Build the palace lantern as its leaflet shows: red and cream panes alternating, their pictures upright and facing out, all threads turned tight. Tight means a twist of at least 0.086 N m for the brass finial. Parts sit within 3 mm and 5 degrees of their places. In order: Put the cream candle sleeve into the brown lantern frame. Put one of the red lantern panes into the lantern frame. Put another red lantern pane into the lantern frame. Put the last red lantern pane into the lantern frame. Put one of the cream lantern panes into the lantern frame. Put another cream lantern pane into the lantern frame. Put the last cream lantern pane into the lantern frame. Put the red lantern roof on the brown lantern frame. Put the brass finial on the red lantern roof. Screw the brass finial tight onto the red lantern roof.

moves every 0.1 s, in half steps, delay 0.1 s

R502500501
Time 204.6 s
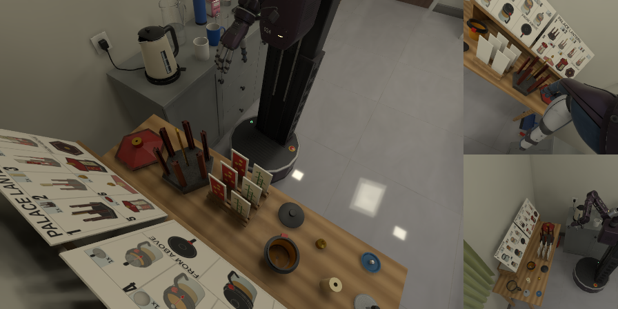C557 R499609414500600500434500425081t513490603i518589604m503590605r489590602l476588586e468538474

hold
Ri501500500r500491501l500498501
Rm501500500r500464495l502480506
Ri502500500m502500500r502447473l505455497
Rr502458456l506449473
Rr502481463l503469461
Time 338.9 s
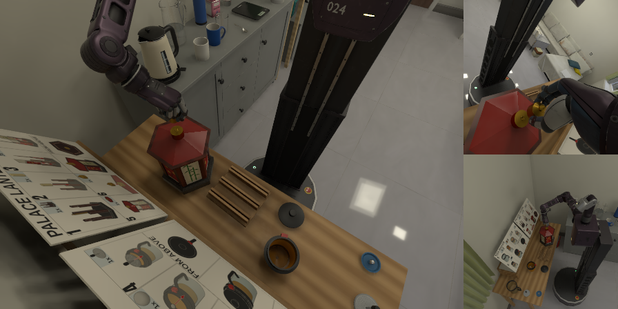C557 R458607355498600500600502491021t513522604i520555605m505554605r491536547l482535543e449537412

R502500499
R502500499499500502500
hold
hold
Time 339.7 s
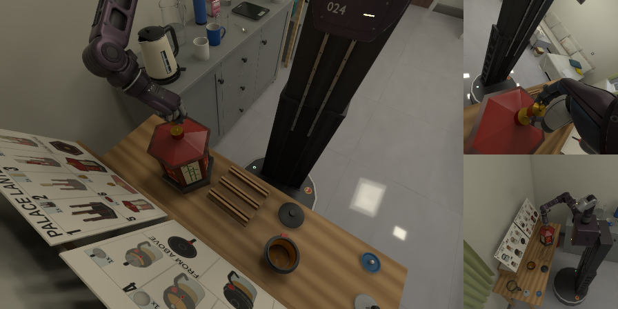C557 R457610354497600501600503491020t513522604i520555605m505554605r491536547l482535543e449539411

R502522499499500502500
R502516499i497488496m500491497
R502510499
R504506499
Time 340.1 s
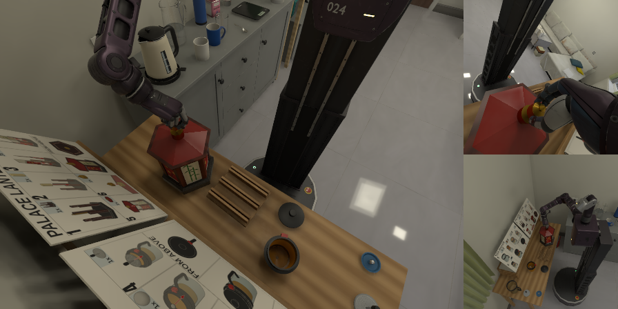C557 R457614354497600501600504491021t513522604i519555605m505554605r491536547l482535543e449540409

R504504499
R502506501
R502508501
R502508501
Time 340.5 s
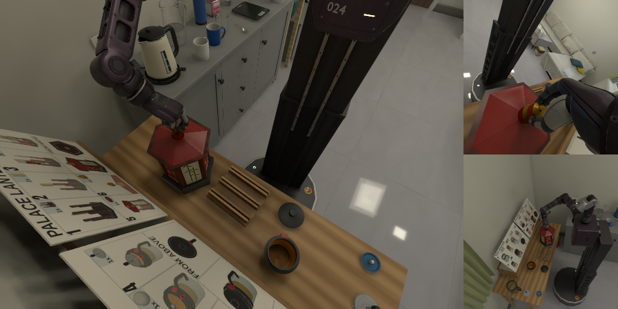C557 R457616354496600501600504491021t513522604i519555605m505554605r491536547l482535543e449541409

R502506499
Rt501522492
hold
hold
R502502499500512500500
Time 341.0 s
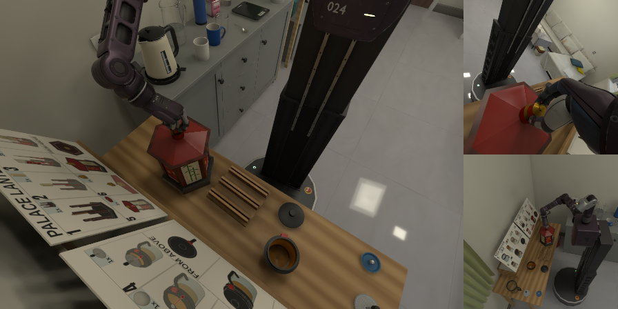C557 R458617354496600501600504491021t513522604i519555605m505554605r491536547l482535543e450541409

R502502501500526500500
R500500500500550500500
R501500498500570500500
R500502500500592500500
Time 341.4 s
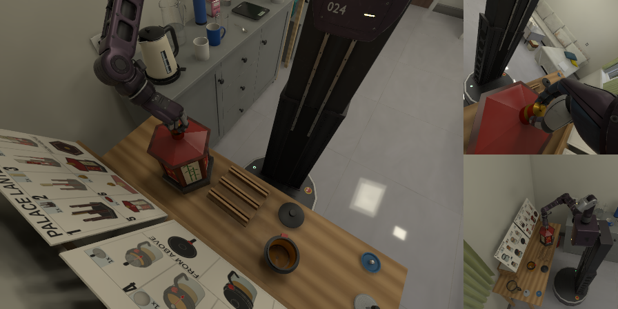C557 R458617354497600501595503468021t513522604i519555605m505554605r491536547l482535543e450539415

R500502500500604500500
R500500500500600500500t500522492i499488496
R499502502502588501500
R498502501502578501500
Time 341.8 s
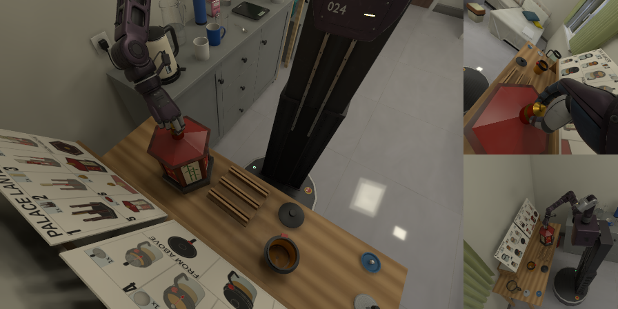C557 R457617354498600503555504416021t512522604i519555605m505554605r491536547l482535543e452535425

R500502500500570500500
R500502500500562500500
R500502500500558500500
R499502502500558500500
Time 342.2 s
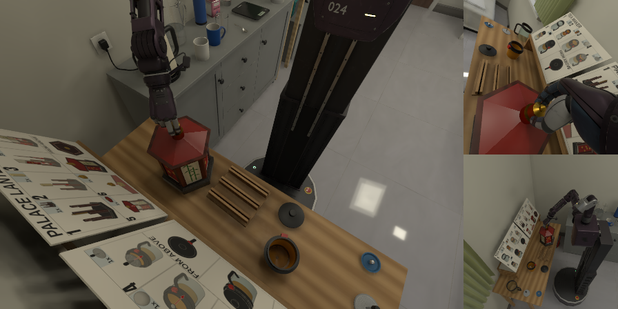C557 R457617354500600504512504401021t512522604i519555605m505555605r491536547l482535543e453533429

R501502502500564500500
R501502502502572501500
R500502500500576500500t502521493i499487496m500489496
R499502502499588502500
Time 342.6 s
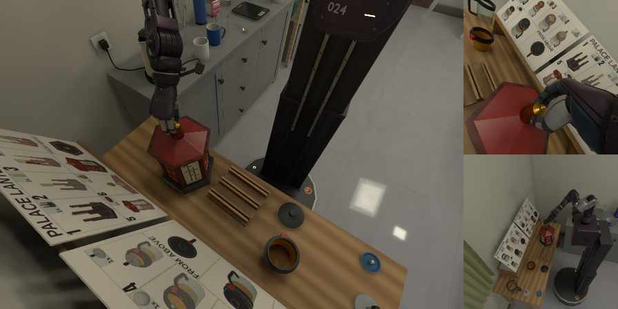C557 R457617354502600504468504405021t511522604i519555605m505555605r491536547l482535543e453534429

R501502502501604502500e490530457
R502502501502616501500
R502502501502614501500
R509504498501586498500t504522493m499490496e488518430
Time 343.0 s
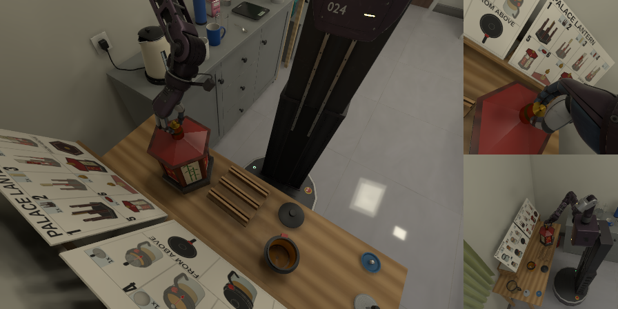C557 R457617354504600501414504449020t511522604i521554605m506554605r491536547l482535543e451541419

R506502500502552499500e485482431
R504502501502528499500e486460433
R504500501504522501500e489458440
R504500501504522501500e492462443
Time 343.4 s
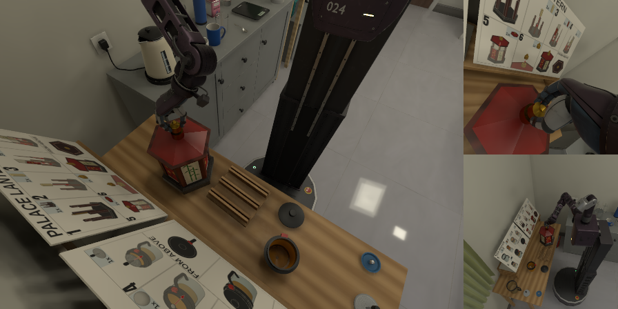C557 R457617355504600499402504482020t511522604i520555605m506555605r491536547l482535543e448536407

R502500501502520501500e495468453
R501500502502514501500
hold
hold
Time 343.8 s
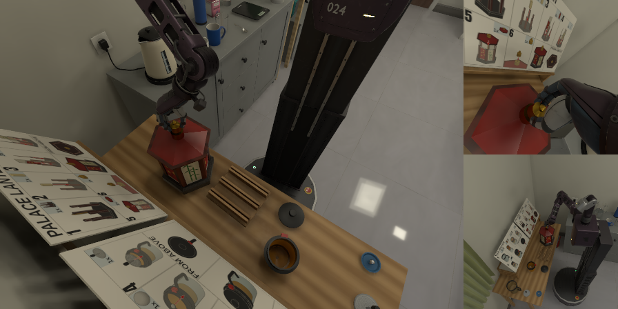C557 R457617355503600499400503494020t512522604i521555605m505554605r491536547l482535543e448532400

R502500501t504519494i498490497m500491497
R502500501501498498500t501508498i499496499m500496499
R502500501501490498500t500499500i500501500m500501500
R502500501501480498500t499497500i500503500m500503500
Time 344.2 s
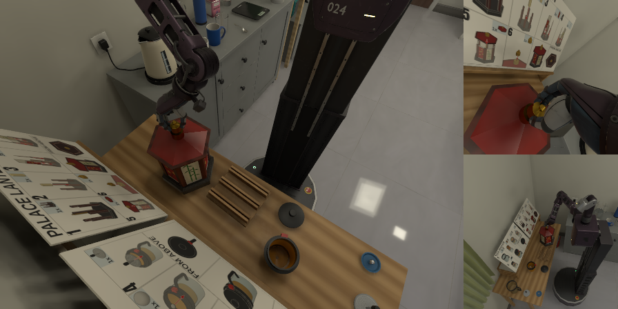C557 R457617355504600500400504493022t513521604i520555605m506555605r491536547l482535543e448532401

R504500499501462498500t499496500i500504500m500505500e502510549
R504500499501440496500t499494500i500508500m500509500r500498502l500499503e507516575
R502498501504410493500t500496500i500506500m500506500r500498503e513510604
R501496502504390493500r500498506l500498505
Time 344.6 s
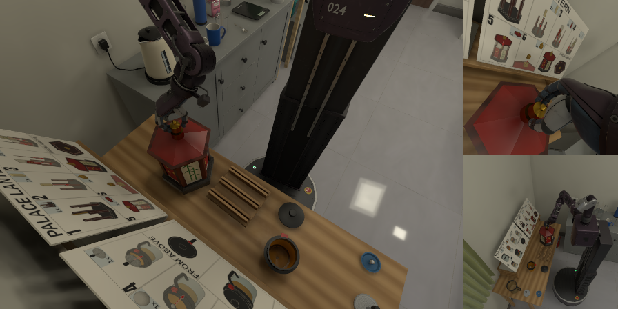C557 R458617355506600503408507463034t512516604i521562605m506562605r491535548l482534544e449534413

R502494501504384493500
R502494499506386495500l500500502
R503496497506394495500r500500502l501500501
R501498496505408497500l501500501
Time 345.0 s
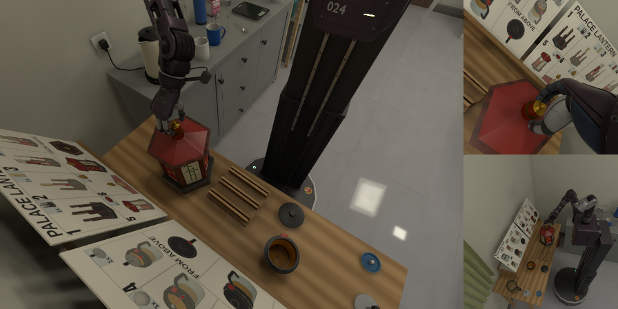C557 R458616356505599512461513409037t512515604i520564605m506563605r491534553l481533548e451531425

R502496494504414499500r500500502
R503496497504416499500l500500501
R505498497506416502500l500500501
R505500497506412502500
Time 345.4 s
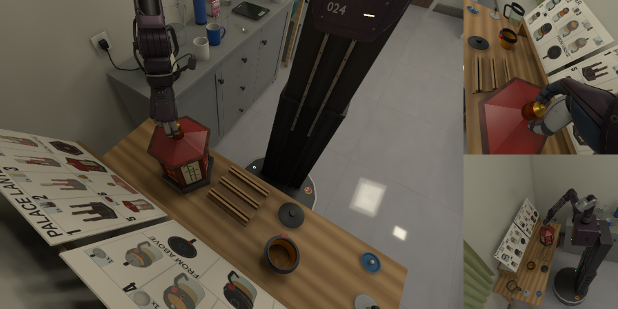C557 R458616355497599517518517403037t512514604i520564605m506563605r491534555l482533549e451530423

R504500499505402504500
R506500500504388501500
R506498500502378501500
R506498502500374500500
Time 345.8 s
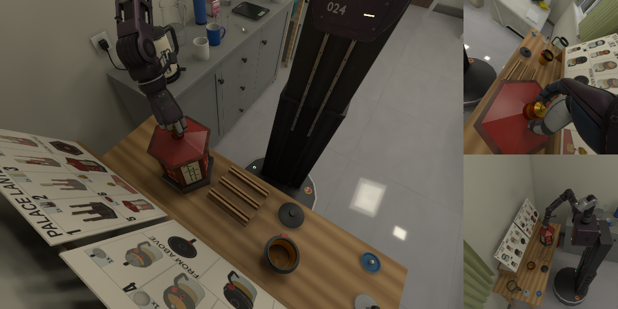C557 R458616355484598513576521438037t512514604i520564605m506564605r491534555l482533550e449531414

R506500502500374500500
R503500503500374500500
R501500502499374502500
R501500502499374502500e500496446
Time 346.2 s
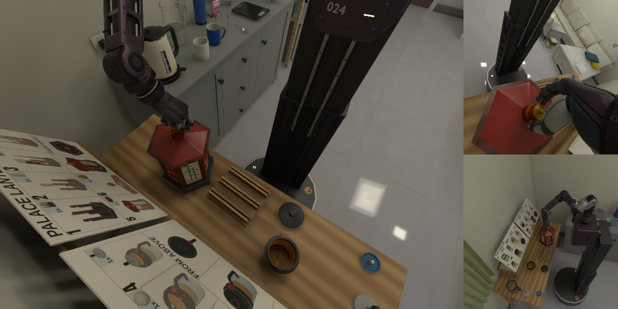C557 R458616355480598496596520517037t512514604i520564605m506564605r491534555l482533550e448533403

R501500502501376502500
R499498502501376502500e502486452
R499498502501390502500
R499498502499412502500
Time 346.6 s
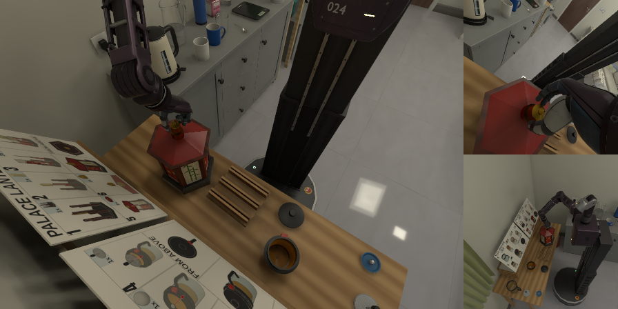C557 R458616355490598482550521584037t512514604i520564605m506564605r491534556l482533550e448531394

R501500502500448500500
R502500501500478500500
hold
hold
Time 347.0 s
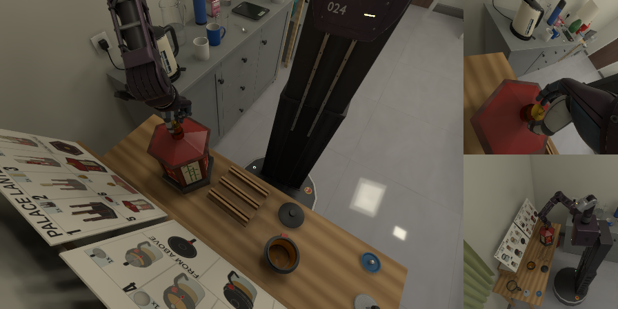C557 R458616355496598480522521595037t512514604i520564605m506564605r491534556l482533550e448531393

R502498501
Rt501503500i499496500m499496500
Rt501505500i499495500m499495500
Ri500495500m500495500
Rt500504500i500495500m500495500
